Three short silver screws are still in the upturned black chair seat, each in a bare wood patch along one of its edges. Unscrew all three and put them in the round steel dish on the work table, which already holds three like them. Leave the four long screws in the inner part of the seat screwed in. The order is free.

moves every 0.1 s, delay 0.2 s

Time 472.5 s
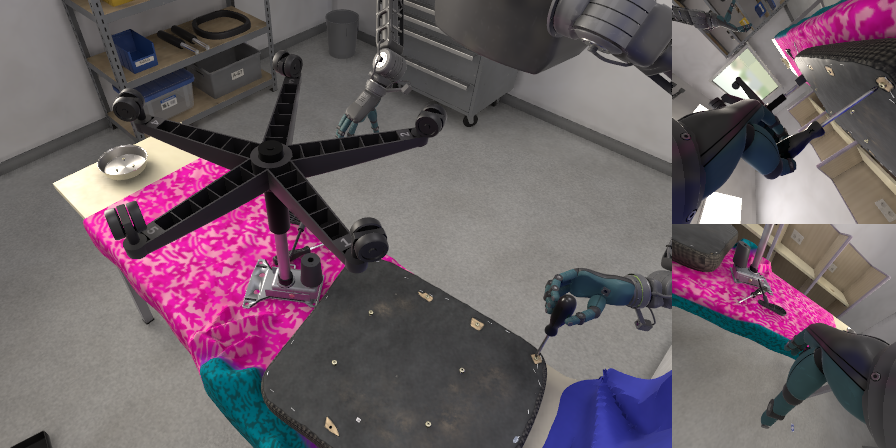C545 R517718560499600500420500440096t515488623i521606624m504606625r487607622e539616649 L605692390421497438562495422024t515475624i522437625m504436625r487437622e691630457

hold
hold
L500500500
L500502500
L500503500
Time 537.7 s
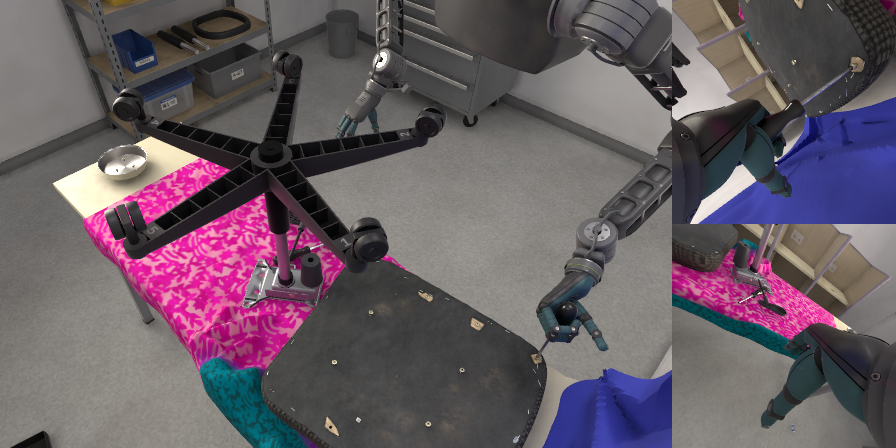C545 R517718560499600500420500440096t515488623i521606624m504606625r487607622e539616649 L607696372509522403597477504017t498500623i519469585m505467582r491470578e686639471

L493499501499512500500e456539547
L494502503501512500500e465527529
L492502504501521500500e489510498
L487499504499535500500e506500471
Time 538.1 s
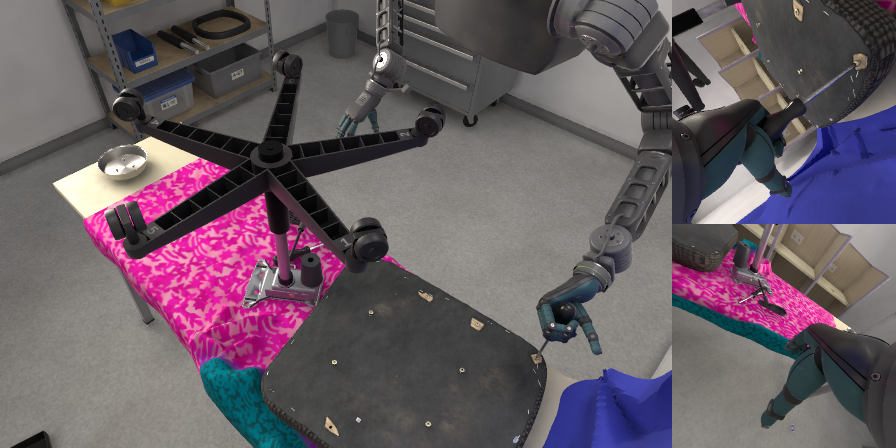C545 R517718560499600500420499440096t515488623i521606624m504606625r487607622e539616649 L604696372491521403597478487017t498500623i519469585m505467582r491470578e676649485

L485497507499543500500e510497455
L484497511499544500500e509495446
L486498514500544500500
L489498515500544500500
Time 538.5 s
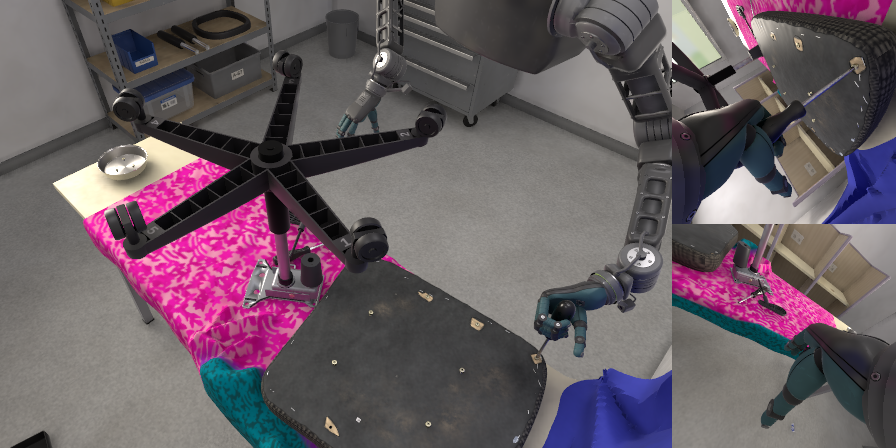C545 R517718560499600500420500440096t515488623i521606624m504606625r487607622e539616648 L597697375449522417580477444017t498500623i519469585m505467582r491470578e674652477

L494498511500532500500
L498499504500515500500
hold
hold
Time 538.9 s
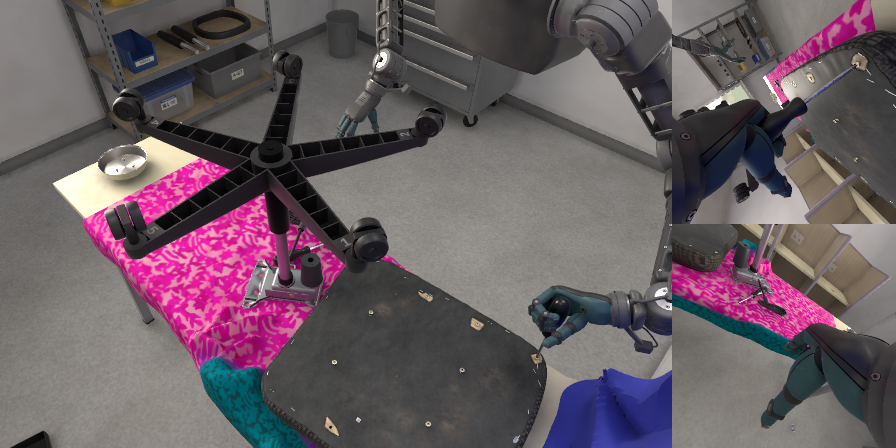C545 R517718560499600500420499440096t515488623i521606624m504606625r487607622e539616649 L591696382413522456540477411017t498500623i519469585m505467582r491470578e676648455

L499500500i500500497m500499496r500499496
Li500500495m500502492r500502492
Lr500502492
Li500500496m500501494r500501493
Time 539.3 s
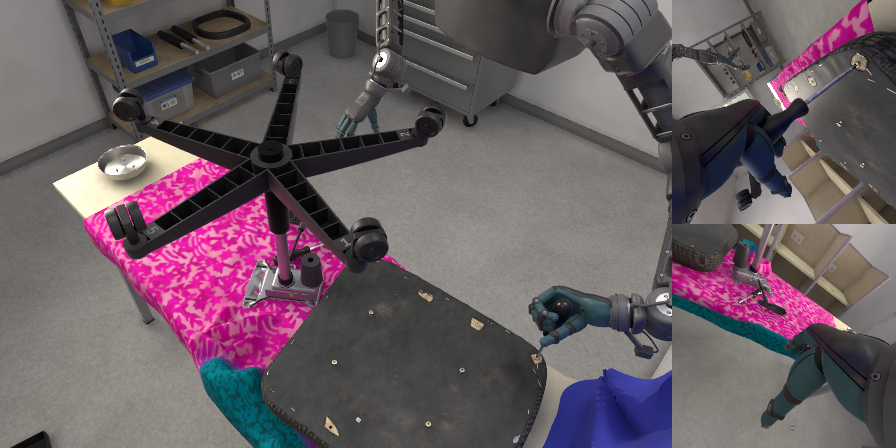C545 R517718560499600500420499440096t515488623i521606624m504606625r487607622e539616649 L590696383410522462533478408017t498500623i519469585m505467581r491470577e676648453

Li500499497m500499496r500500495
Li500499497r500500495
Li500499497m500498497r500500494
Li500499497m500498497
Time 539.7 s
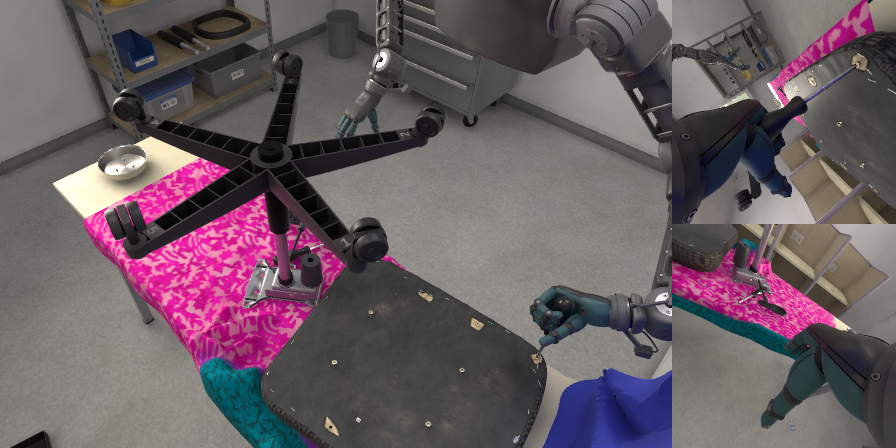C545 R517718560499600500420500440096t515488623i521606624m504606625r487607622e539616649 L590696383410522462533478408016t498500623i519469579m505468574r491471569e676648453

Li500499497
Li500499497
Li500498497
hold
L501500499500498500500
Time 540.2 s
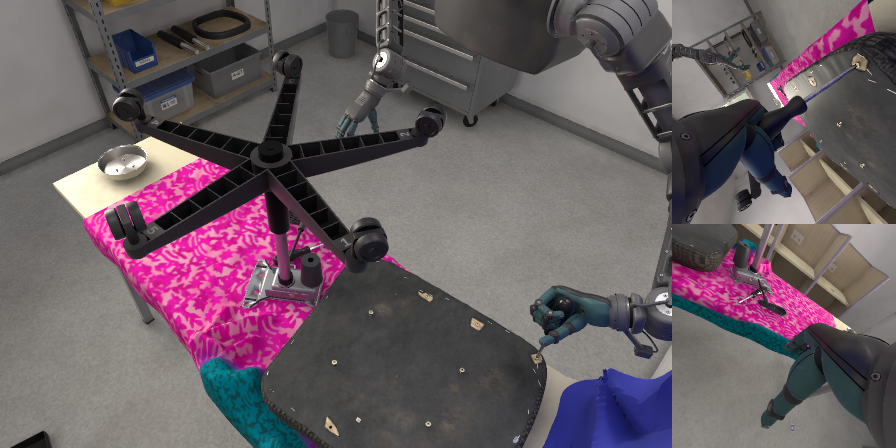C545 R517718560499600500420500440096t515488623i521606624m504606625r487607622e539616649 L590696383410522462533478408018t498500623i520466573m505467572r491471567e676648453

L503501494500486500500i500498497
L505502490500472500500
L508502489500465501500i500499497
L510502489500464501500
L512502490500464500500e492507548
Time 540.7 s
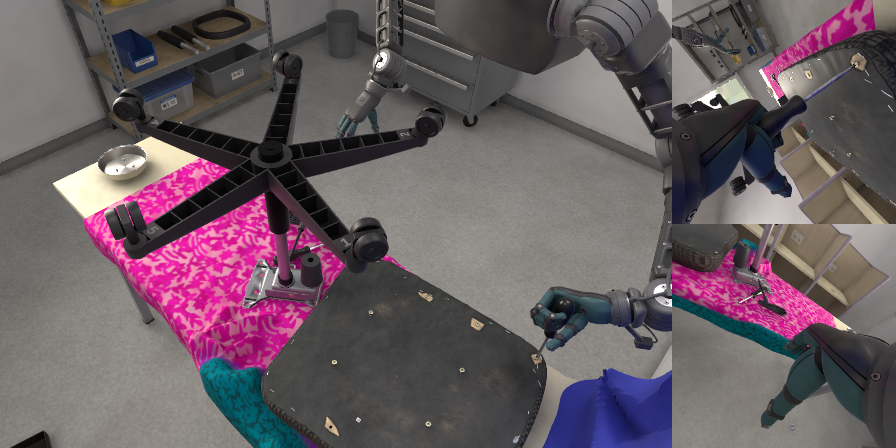C545 R517718560499600500420500440096t515488623i521606624m504606625r487607622e539616649 L592696380420522445551477417019t498500623i519465572m505466572r491471567e676649461

L513503492500464500500e490506545
L514503494500464500500e496499534
L515504495500466500500e510488514
L514503497500471500500e524478490
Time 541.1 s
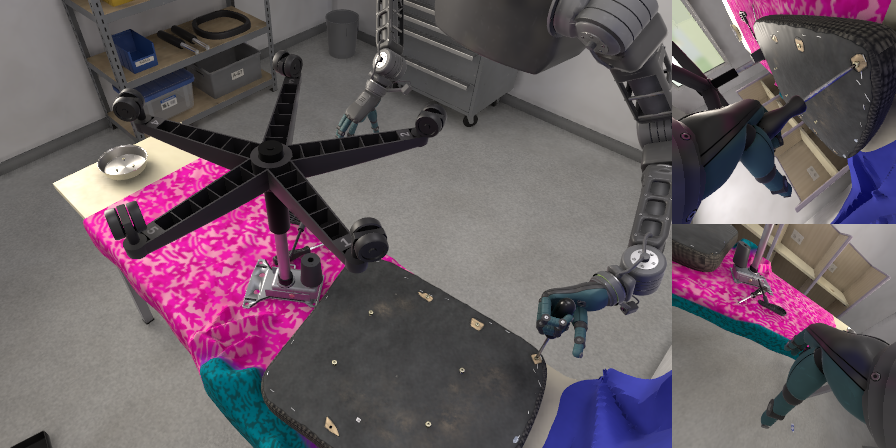C545 R517718560499600500420500440096t515488623i521606624m504606625r487607622e539616648 L598696374458522412586477453019t498500623i519465572m505466572r491471567e674651480

L511502500499477500500e530470467
L508502501498480500500e518480470
L508503501499479499500e502498487
L511503503499473500500e489514503
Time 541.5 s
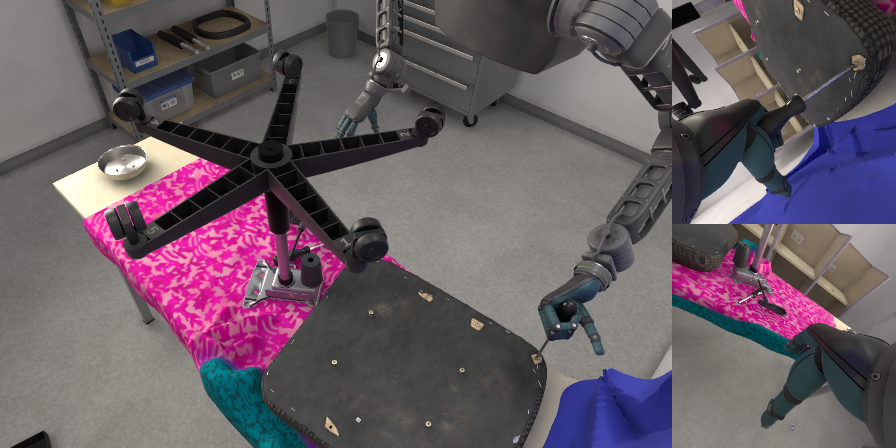C545 R517719560499600500420500440096t515488623i521606624m504606625r487607622e539616648 L605696371497522403597478492019t498500623i519465572m505466572r491471567e685640474

L514503505499467500500
L514504506499464499500
L512504508500464499500
L512504510500464499500
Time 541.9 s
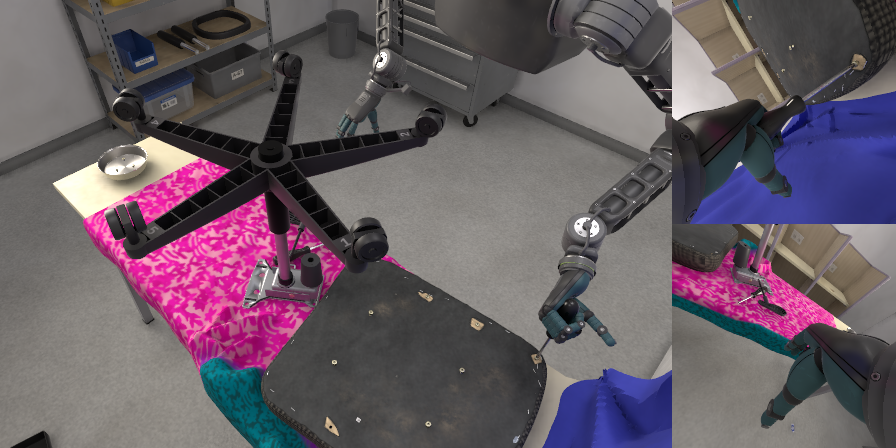C545 R517718560499600500420499440096t515488623i521606624m504606625r487607622e539616648 L610696372528522407595478523019t498500623i519465572m505466572r491471567e683643472

L511504512500464498500e454534506
L509504513500464498500e460528490
L509503513499464498500e462523480
L507503515500463498500e461520476
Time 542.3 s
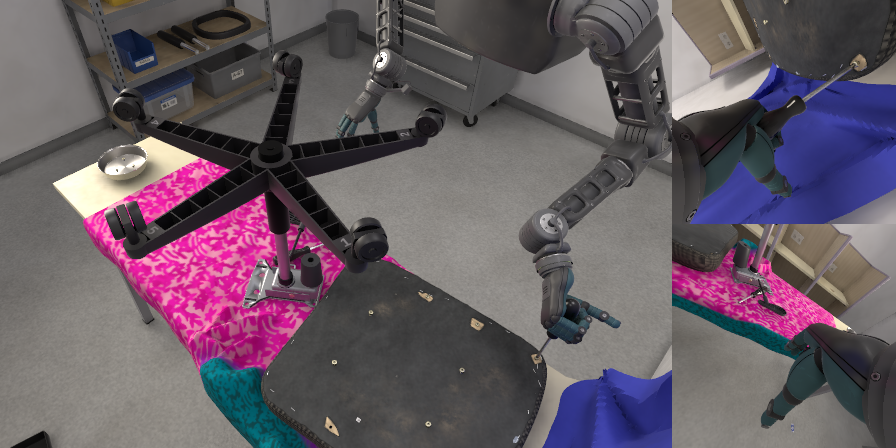C545 R517718560499600500420499440096t515488623i521606624m504606625r487607622e539616648 L619696377575523438566478571019t498500623i519465572m505466572r491471567e665658479

L504503515500466498500e460517481
L501503510500479498500
hold
hold
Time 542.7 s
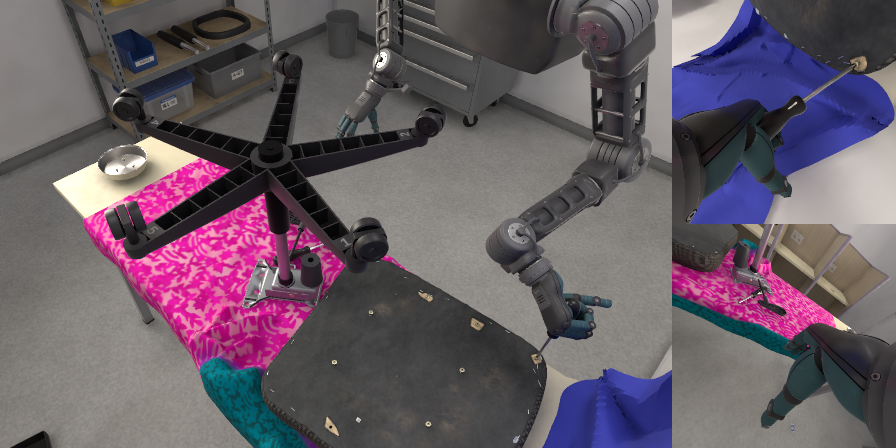C545 R517718560499600500420499440096t515488623i521606624m504606625r487607622e539616648 L623696384596523482523478595019t498500623i519465572m505466572r491471567e650666471

hold
Li500501503m500500505r500500506
Li500501504m500498508r500499508
Li501500504
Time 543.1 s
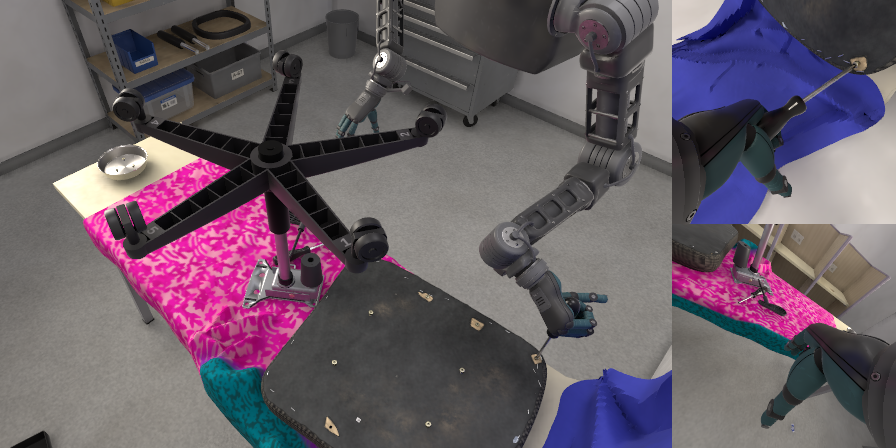C545 R517719560499600500420499440096t515488623i521606624m504606625r487607622e539616648 L623696385597523488517478596019t498500623i519465572m505466572r491471567e648667471

Li501500504m500499506r500499507
Li500501503m500502502r500501503
Lm500503502r500501503
Li499502502m500502501
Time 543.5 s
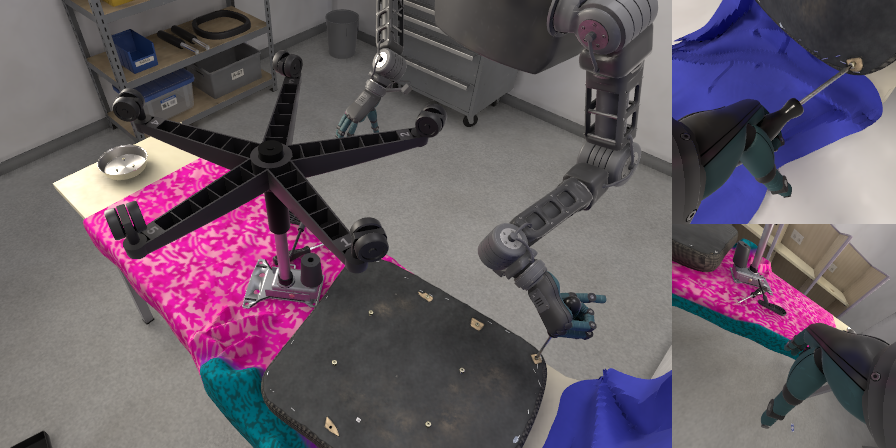C545 R517718560499600500420499440096t515488623i521606624m504606625r487607622e539616648 L623697386597522489516477596020t498500623i520466577m505464580r491470575e647667471

Li500502502
Li500501502
Li500501503r500499500
Li500501503
Li500501503
Lr500499500
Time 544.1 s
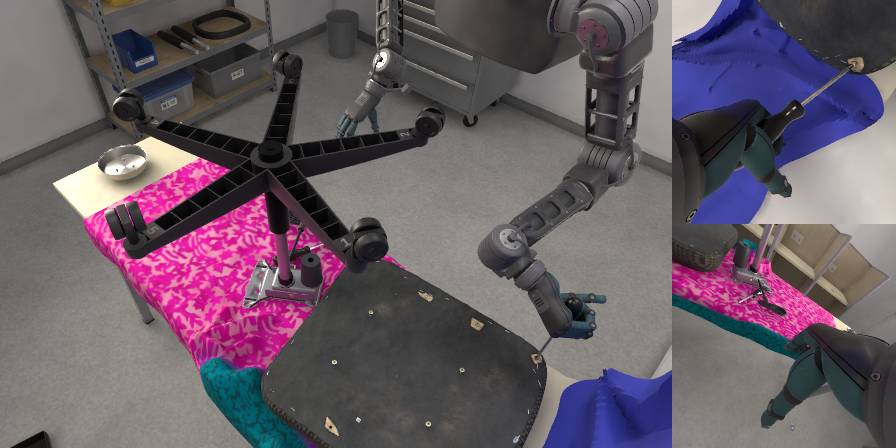C545 R517718560499600500420500440096t515488623i521606624m504606625r487607622e539616648 L623697386597522488516477596017t498500623i519468582m505467582r491471578e647667471

Li500500501e496502505
Le488504515
L499500500e480505522
Le476505525
L499500500e475504524
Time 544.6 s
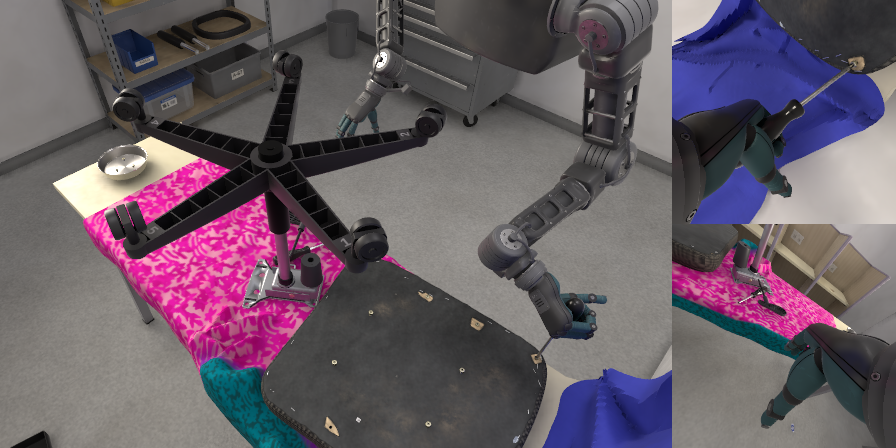C545 R517718560499600500420499440096t515488623i521606624m504606625r487607622e539616648 L623697385597522489516477596017t498500623i519469585m505467582r491470578e645668473

Le475503523
L499500500499502500500e477501521
L498500494499515500500e519495509
L496499487499532500500e568484492
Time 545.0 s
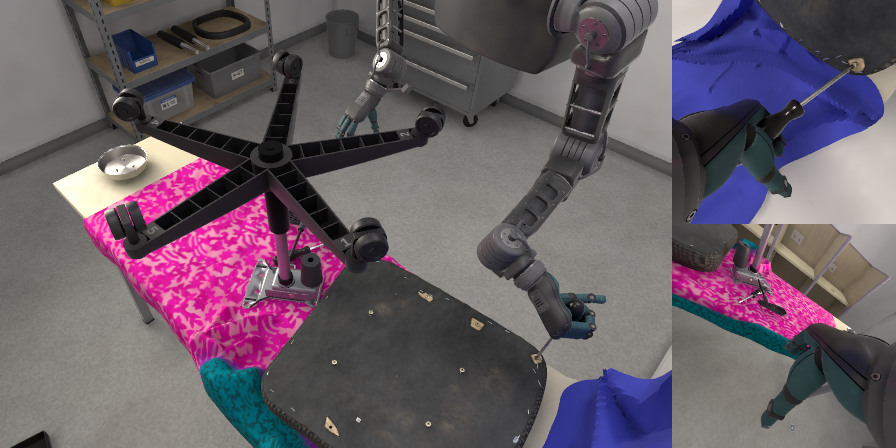C545 R517718560499600500420500440096t515488623i521606624m504606625r487607622e539616649 L623697386597521489516477596017t498500623i519469585m505467582r491470578e634670483

L495499484500542499500e585473487
L491500485500544500500e579465488
L486501488500545500500
L485501489500545500500
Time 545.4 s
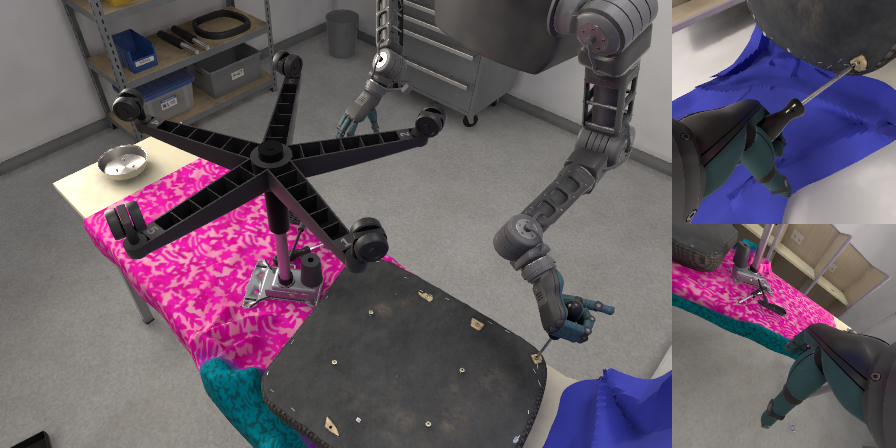C545 R518718560499600500420500440096t515488623i521606624m504606625r487607622e539616648 L621696379586521453551478583017t498500623i519469585m505467582r491470578e653664483

L484500491500545500500
L481499494500544501500
L484500499501536501500
L490501501501525500500
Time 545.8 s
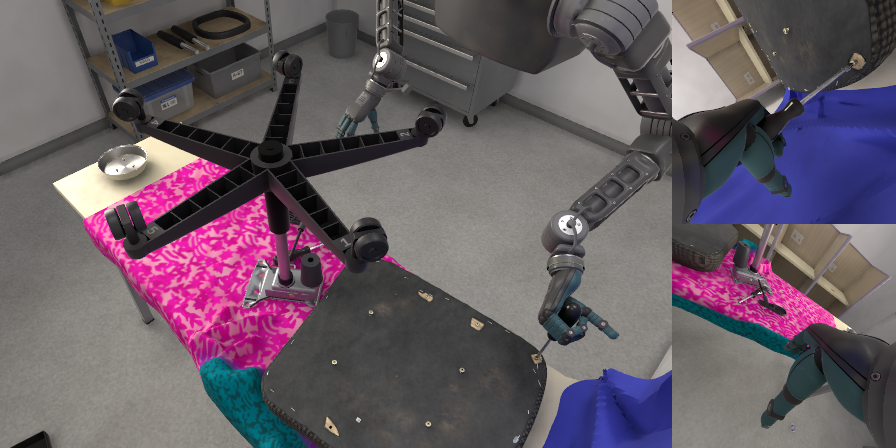C545 R517718560499600500420500440096t515488623i521606624m504606625r487607622e539616649 L612696372540520411591477535017t498500623i519469585m505467582r491470578e680647476

L492501501500518500500
L491499500500516501500
L492500501500515500500e463534540
L492501502500518500500e466529528
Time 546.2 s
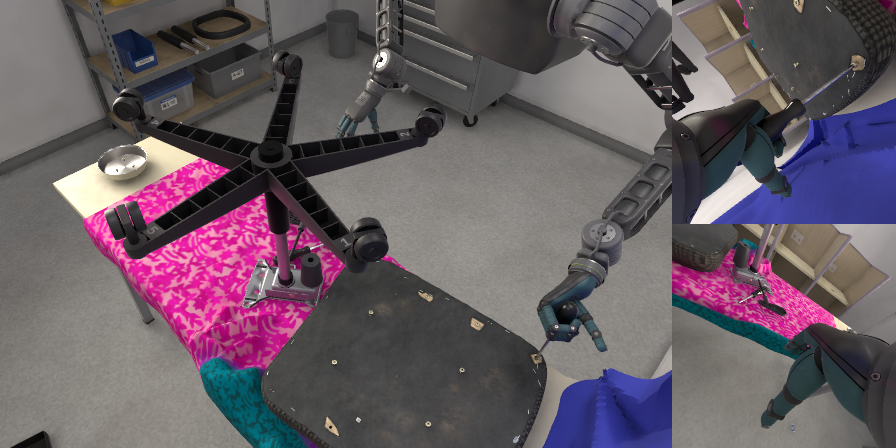C545 R517718560499600500420500440096t515488623i521606624m504606625r487607622e539616649 L605696372500521402597477496017t498500623i519469585m505467582r491470578e684641476

L488503506501529500500e487512495
L485498506499539500500e505500467
L485496508499544500500e509497452
L485497512499545500500e508494443
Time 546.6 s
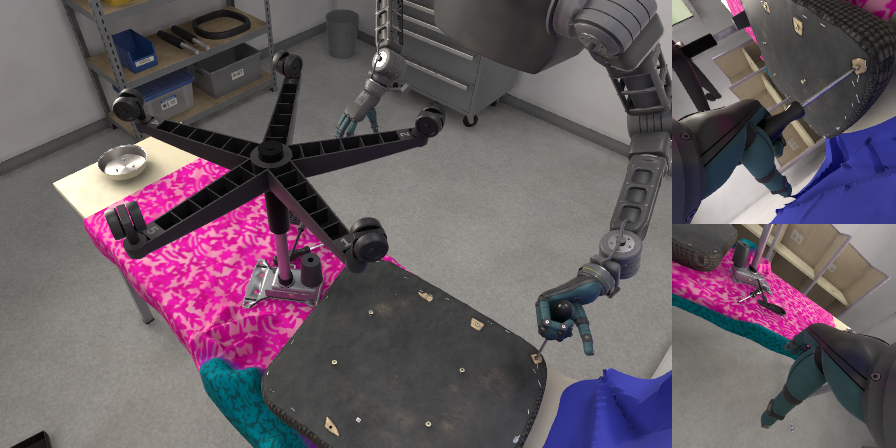C545 R517718561499600500420499440096t515488623i521606624m504606625r487607622e539616649 L600697374471522407591477466017t498500623i519469585m505467582r491470578e674651484

L487498515500545500500
L491499514500541500500
L495499508500525500500
hold
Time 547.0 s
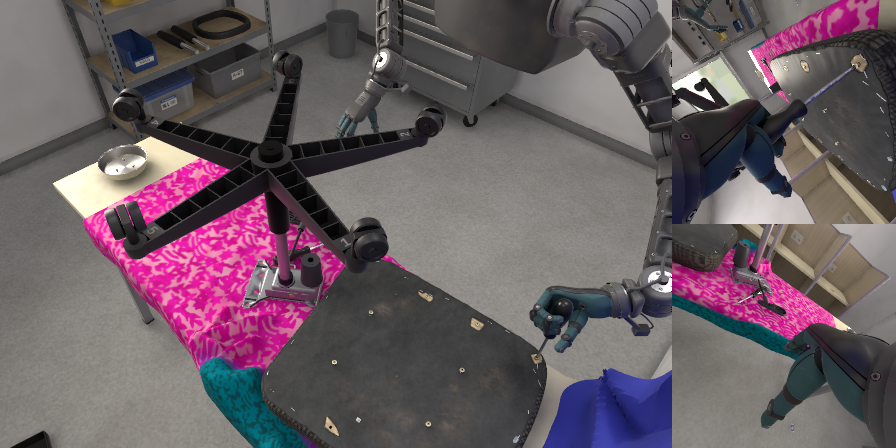C545 R517718560499600500420499440096t515488623i521606624m504606625r487607622e539616649 L592696380421521443553477418017t498500623i519469585m505467582r491470578e677649463

hold
hold
hold
Li500500496m500502493r500502492
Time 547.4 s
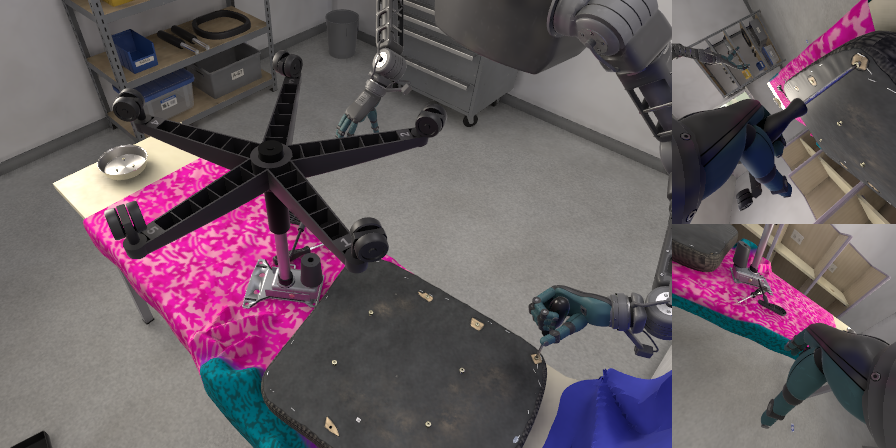C545 R517718561499600500420500440096t515488623i521606624m504606625r487607622e539616649 L591696383410521461534477409017t498500623i519469585m505467582r491470578e676647453

hold
Li500500496m500501493r500502492
Li500500496m500499496r500499495
Lm500498497r500499495
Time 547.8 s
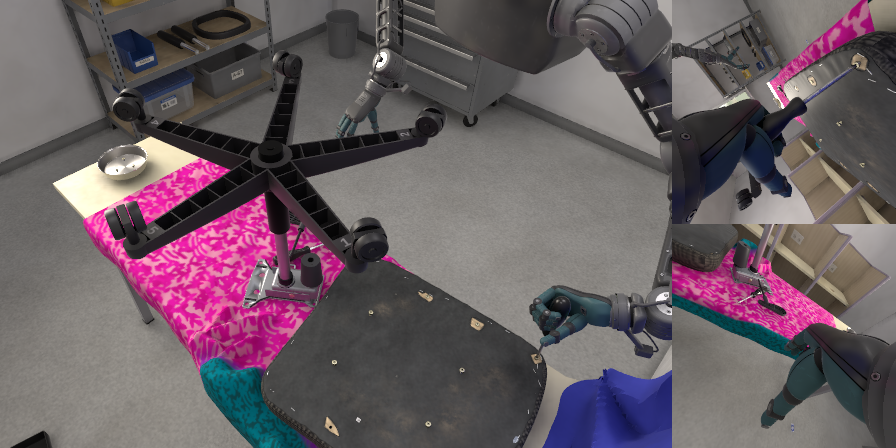C545 R517718560499600500420500440096t515488623i521606624m504606625r487607622e539616649 L591696383410522461534477409016t498500623i519469582m505469577r491471572e676647453

Li500499497m500498497r501499495
Li500499497m501498497r501499495
Li499498497m501499496
Li499498497m501499496
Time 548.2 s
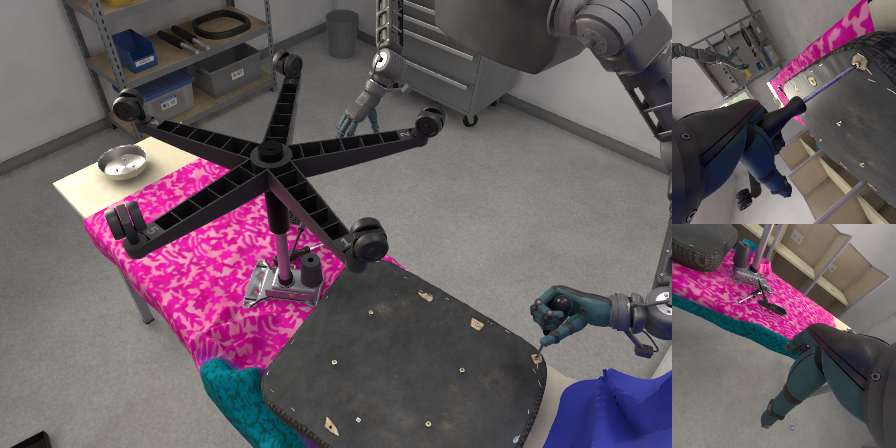C545 R517718560499600500420500440096t515488623i521606624m504606625r487607622e539616649 L591696383410522461534477409017t498500623i519469578m505467573r491471568e676647453

Li499498497m500499496
Li500498497
Li501499497
L501500499500498500500
L503501495500486500500i502499497
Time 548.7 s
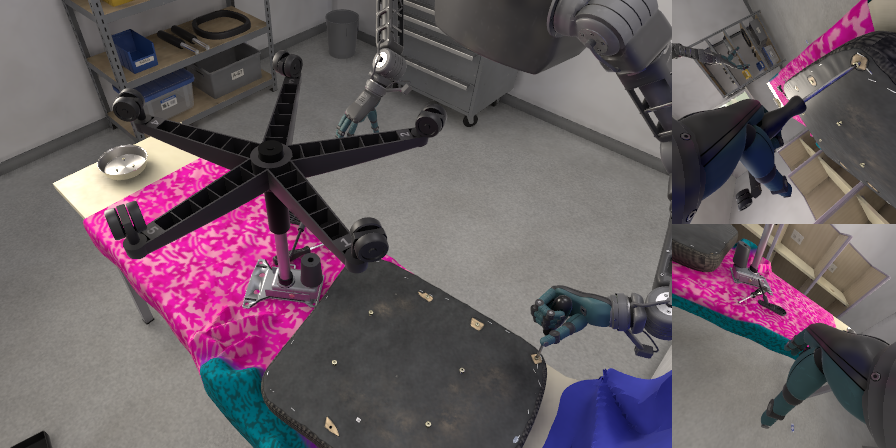C545 R517718560499600500420500440096t515488623i521606624m504606625r487607622e539616649 L591696383410522461534477409019t498500623i519465573m506467571r492471566e676647453

L505502490501472500500i502499497
L508502489501465501500i501499496
L510502489500464500500
L512503491500464500500e493507549
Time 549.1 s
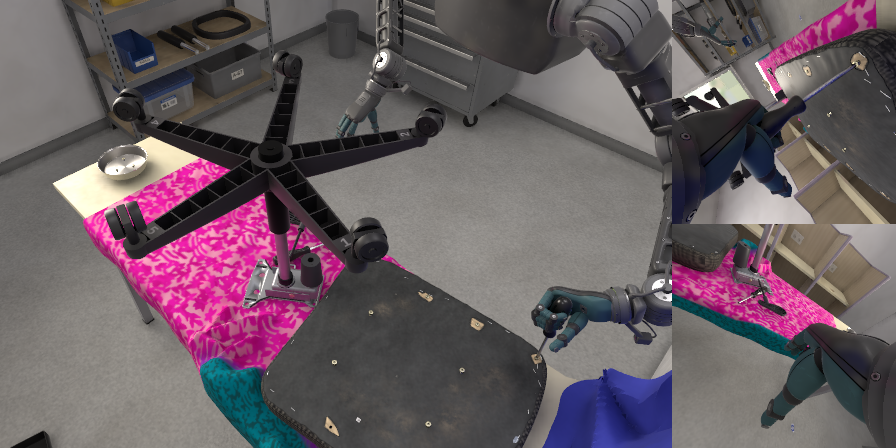C545 R517718560499600500420500440096t515488623i521606624m504606625r487607622e539616649 L592696379424522439557478421019t498500623i521465572m506467571r492471566e677649461

L514503493501464501500e490506545
L515504495501464501500e493502538
L515504496500465500500e503494522
L512503499500472500500e517484498
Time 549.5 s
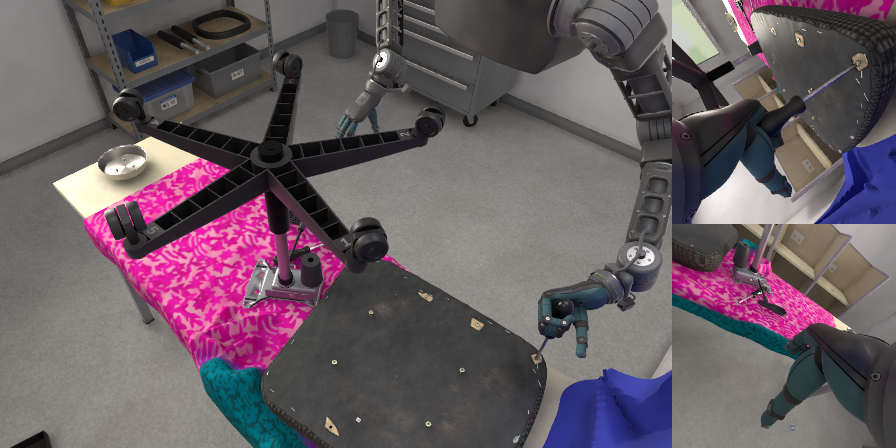C545 R517718560499600500420499440096t515488623i521606624m504606625r487607622e539616648 L599696373464522410588478459019t498500623i520465571m506467571r492471566e675651479

L509501500499480500500e531470468
L508502501499484500500e526472461
L507503501499484500500e509488478
L506504503499482500500e498503494
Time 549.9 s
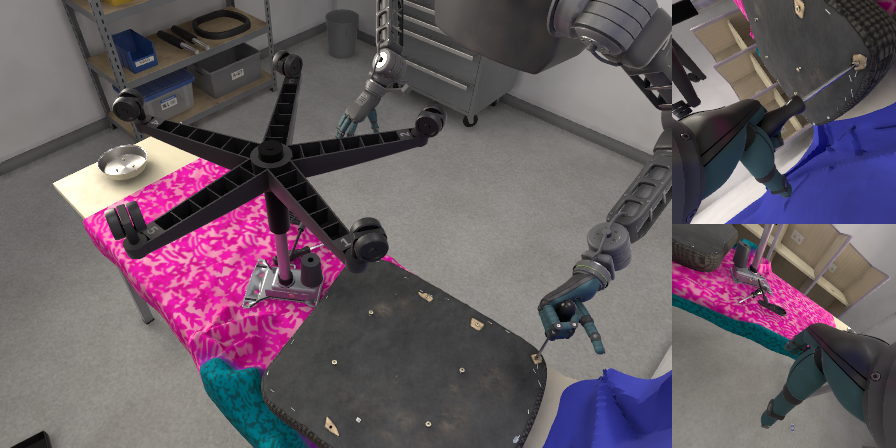C545 R517719560499600500420500440096t515488623i521606624m504606625r487607622e539616648 L605696371498522402597478493019t498500623i520465571m506467571r492471566e684641476

L510504504500475499500e489515504
L514504504500468499500e479527514
L514504507500465500500
L512504509500464500500
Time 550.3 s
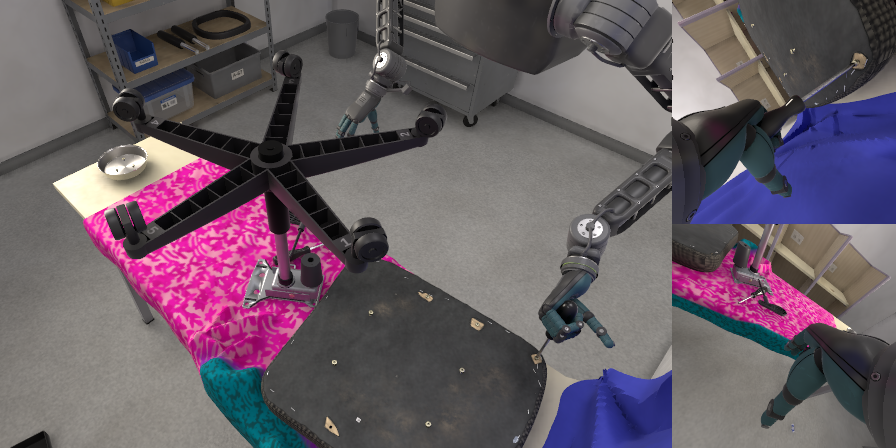C545 R517719560499600500420499440096t515488623i521606624m504606625r487607622e539616649 L610695372528522407595478523019t498500623i520465571m506467571r492471566e686639469

L512504511500464499500
L510504512500464499500e449537514
L509504514500464499500e455530495
L508504515500463498500e459525484
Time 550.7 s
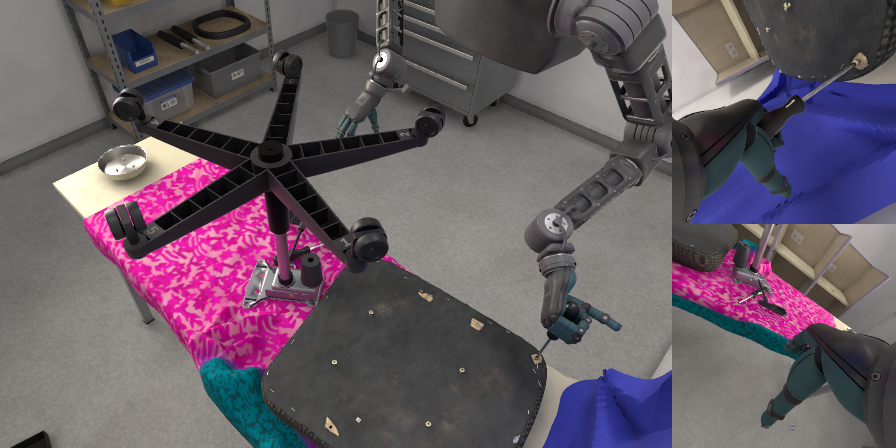C545 R517718560499600500420499440096t515488623i521606624m504606625r487607622e539616648 L618696376570523433571478567019t498500623i520465571m506467571r492471566e671654478

L506503515500463498500e459521478
L503503515500467498500e463516478
L501503510500479498500e477509485
hold
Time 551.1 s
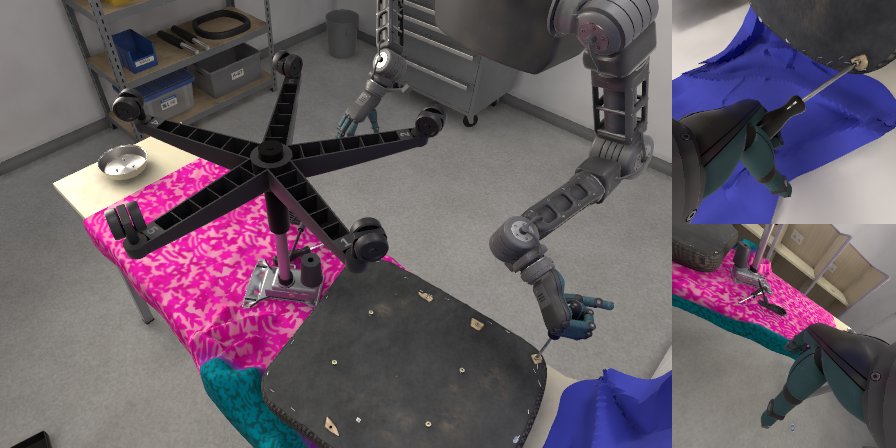C545 R517718560499600500420499440096t515488623i521606624m504606625r487607622e539616648 L623696383594523476529478593019t498500623i520465571m506467571r492471566e654665474

L500504502500498499500
hold
Li500501504m500500506r500500506
Lm500498508r500499508
Li501500504m500498508r500499508
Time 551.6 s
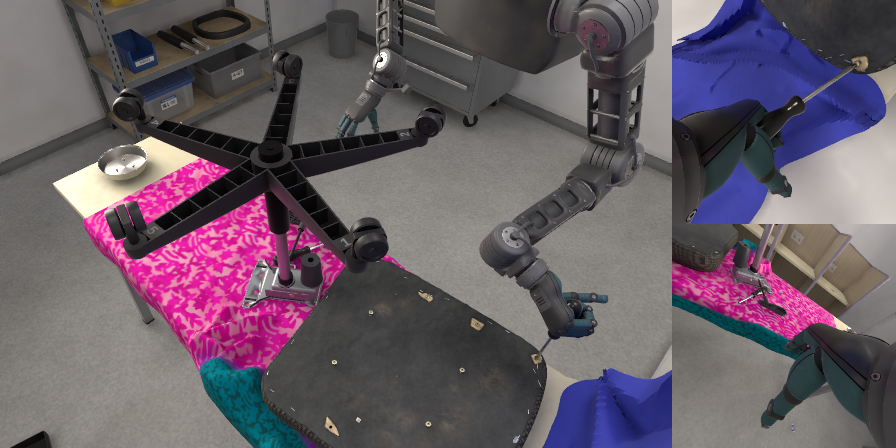C545 R517718560499600500420499440096t515488623i521606624m504606625r487607622e539616648 L623696385597523488517478596019t498500623i520465571m506467571r492471566e648667470

Li501500504m500499506r500498508
Li500501503m500502502r500501504
Lm500503501r500502502
Li499502502m500502501r500502500
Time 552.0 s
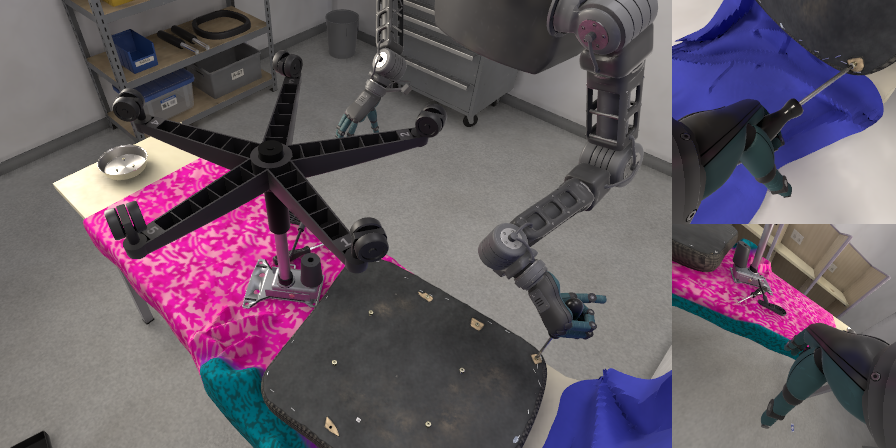C545 R517718560499600500420499440096t515488623i521606624m504606625r487607622e539616649 L623697386597522488517478596019t498500623i521466576m506465580r492470575e648667470

Li499502502m500501501
Li499501503
Li500501503
Li500501503
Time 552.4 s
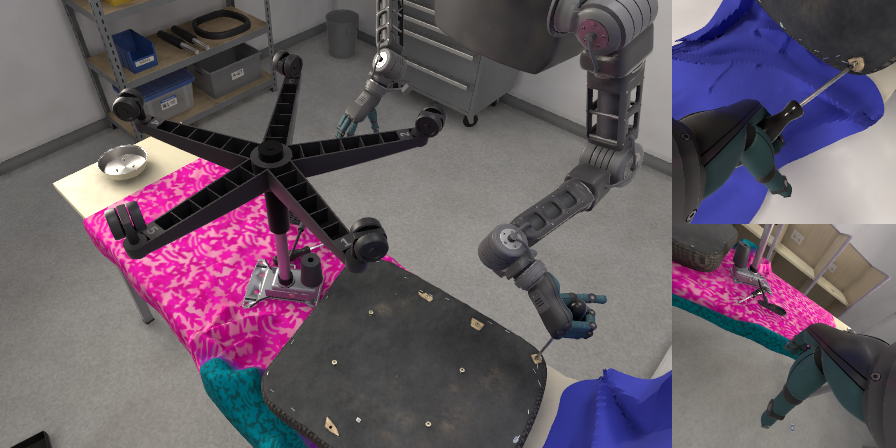C545 R517718560499600500420500440096t515488623i521606624m504606625r487607622e539616648 L623697386597522488517478596016t498500623i520468581m506468581r492472578e648667470

Li500501503
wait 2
Le491503511
L499500500e481506522
Le477506526
Le476505525
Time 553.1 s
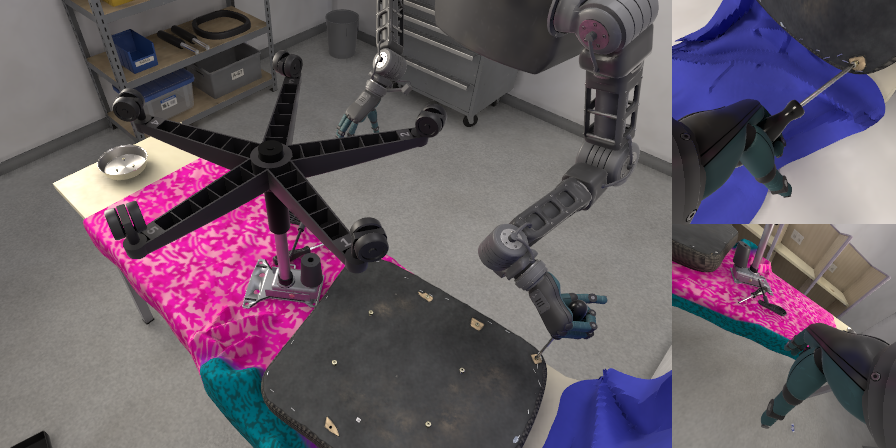C545 R517718560499600500420500440096t515488623i521606624m504606625r487607622e539616648 L623697385597522488517478596016t498500623i520469584m506468581r492472578e647668471

L500500500e475503524
Le474502523
L498499496499510500500e503497514
L496498489499527500500e556487496
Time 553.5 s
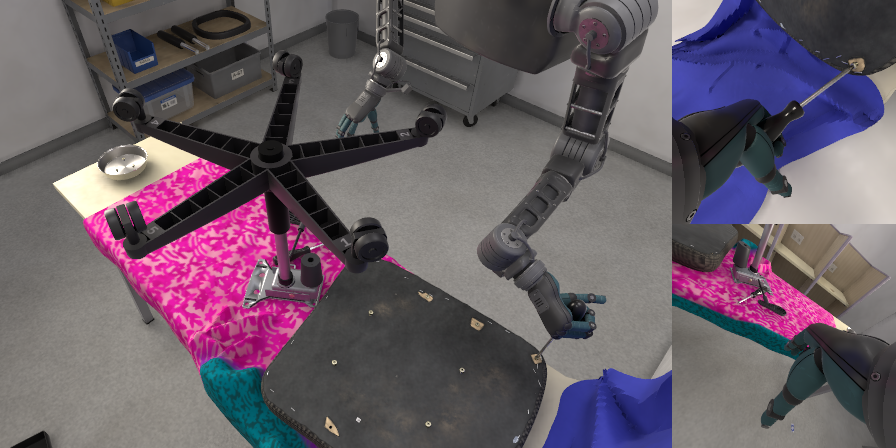C545 R517718560499600500420500440096t515488623i521606624m504606625r487607622e539616648 L623697386597522489516477596016t498500623i520469584m506468581r492472578e636670482

L496499485500540499500e583476487
L493500485500544499500i500500501m500499501r499499500e581467487
L487501487500545501500
L484501489500545501500
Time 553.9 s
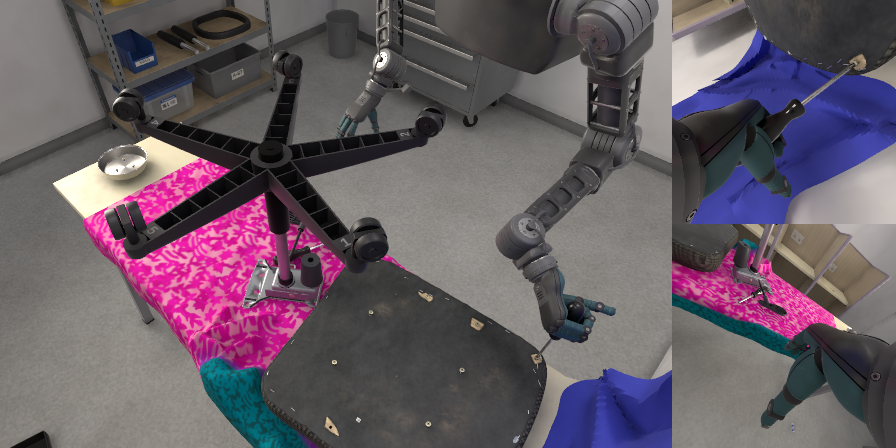C545 R518719560499600500420500440096t515488623i521606624m504606625r487607622e539616649 L621696379584521450554477581016t498500623i520469584m506468581r492472578e652665483

L484500490500545500500r500499500
L482499493500545501500
L484499496500538501500r500499500e528467483
L489501500500526500500
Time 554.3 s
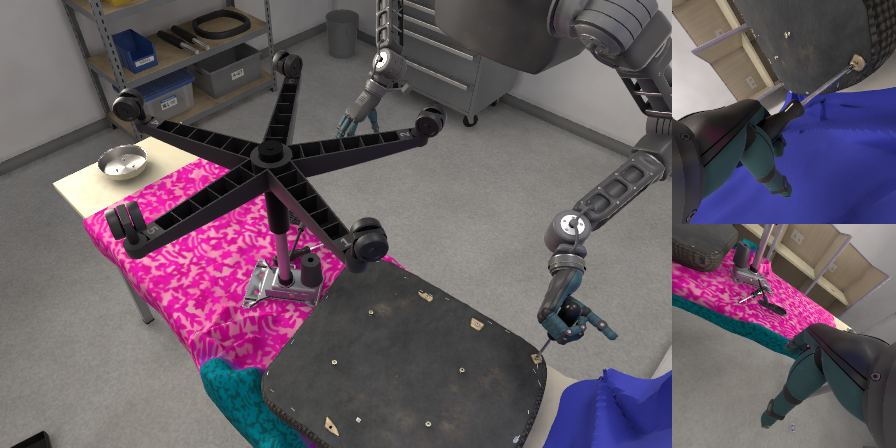C545 R517718560499600500420500440096t515488623i521606624m504606625r487607622e539616649 L611696373536521409592477532016t498500623i520469585m506467582r491471578e679647475

L492501501500517500500
L493500501500514501500
L493497499500514501500
L494500501500513500500e462534541
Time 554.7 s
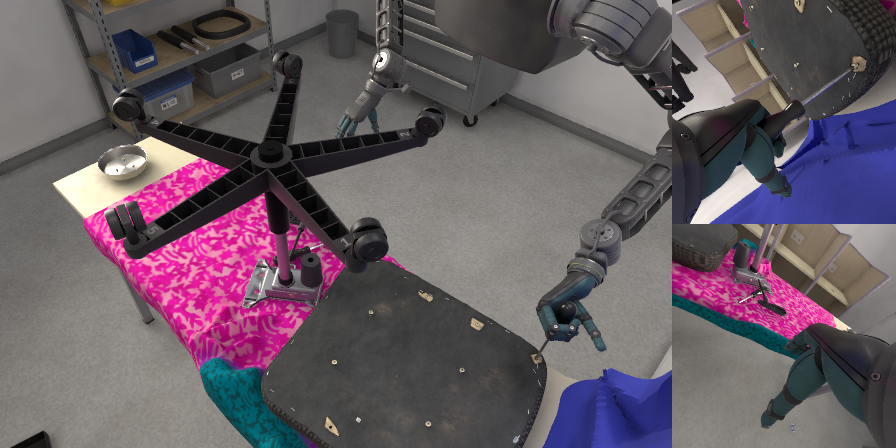C545 R517718560499600500420500440096t515488623i521606624m504606625r487607622e539616648 L605696372501521402597478496016t498500623i520469585m506467582r491470578e686640473

L493501502500515500500e470525525
L489502505500525500500e489511496
L486498505500537500500e503502470
L485497508499543500500e508498455
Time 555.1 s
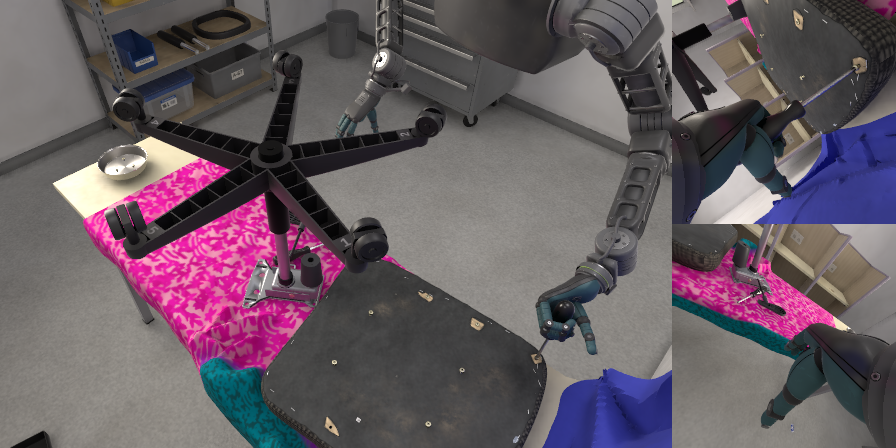C545 R517718561499600500420499440096t515488623i521606624m504606625r487607622e539616648 L602696373480522405594478475016t498500623i520469585m506467582r491470578e674651487

L485497511499544500500
L487498514499545500500
L490498515500543500500
L494499510500528500500
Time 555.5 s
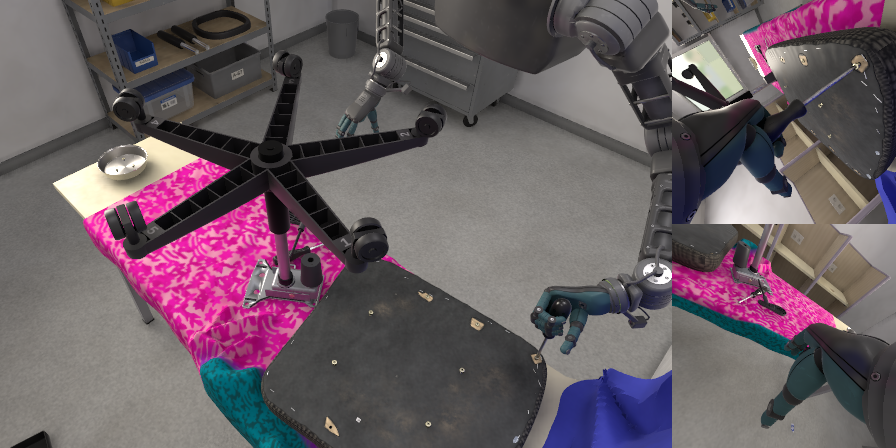C545 R517718560499600500420500440096t515488623i521606624m504606625r487607622e539616648 L593696378428521434562477425016t498500623i520469585m506467582r491470578e676650471

L498500504500511500500
hold
hold
hold
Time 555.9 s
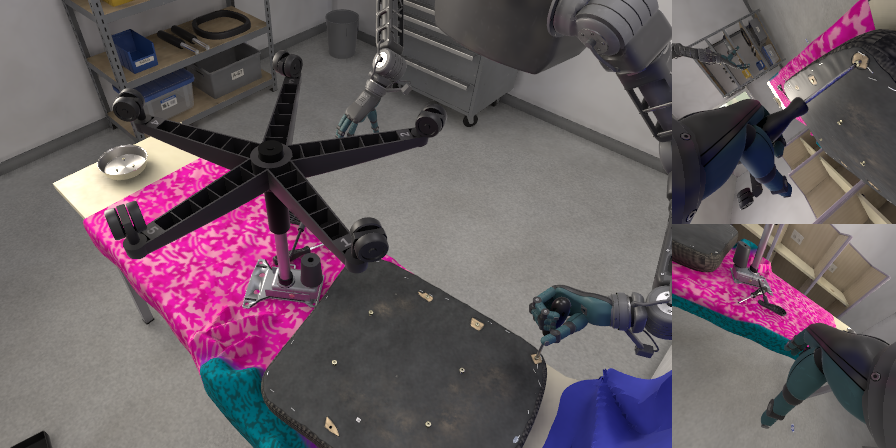C545 R517718560499600500420500440096t515488623i521606624m504606625r487607622e539616648 L591696383410521461534477409016t498500623i520469585m506467582r491470578e676648454

Li499500496m500502492r500502492
hold
Li499500496m500501493r500502492
Li500499497m500499496r500500495
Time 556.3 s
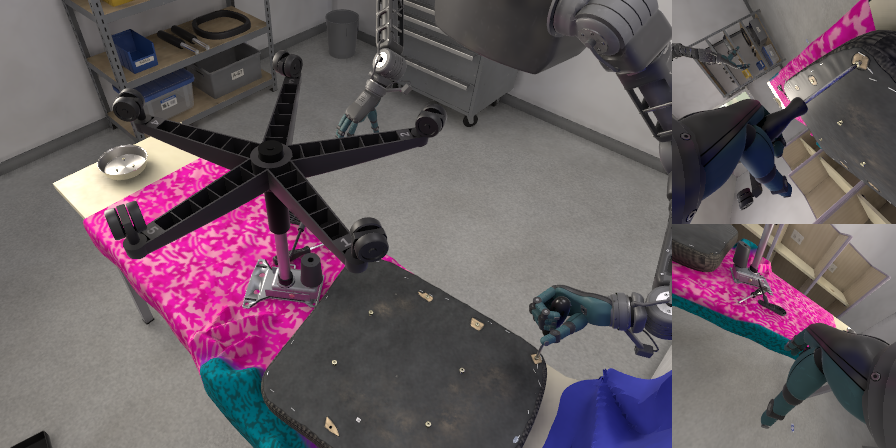C545 R517718560499600500420500440096t515488623i521606624m504606625r487607622e539616648 L591696383410521461534477409016t498500623i519469583m506468579r491471574e676648454

Li500499497m500498497r501499495
Li500499497m500498497r501499495
Li500499497m500498497r501499495
Li500499497m500498497
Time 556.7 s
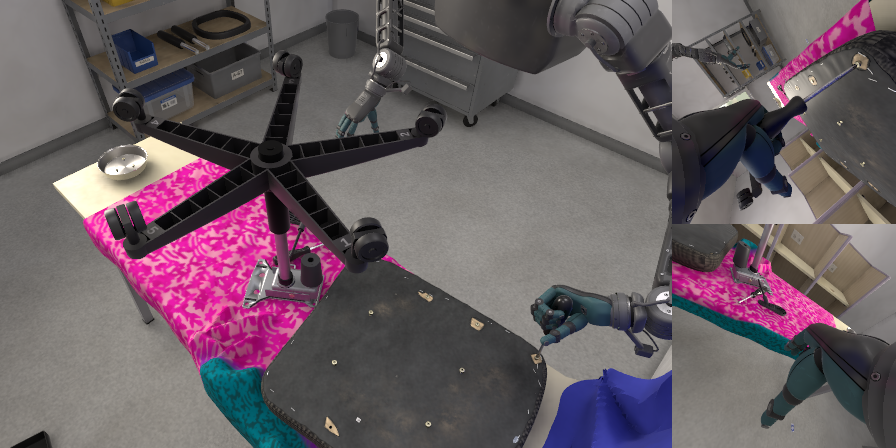C545 R517718560499600500420500440096t515488623i521606624m504606625r487607622e539616648 L591696383410521461534477409017t498500623i519469579m506468573r491472568e676648454

Li501499497m499499497
Li501499497
Li500499497
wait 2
Le504495495
Le508489491
